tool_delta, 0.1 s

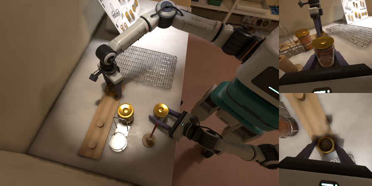R -114 685 400, 0 100 0, -67 0 74, 86. L 105 680 264, -72 37 58, 63 0 78, 61. Base. Camera 1621, 3 88 48, 100 -4 0

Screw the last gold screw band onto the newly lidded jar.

R500500501500500500460 L499500500500500500490 B500500500
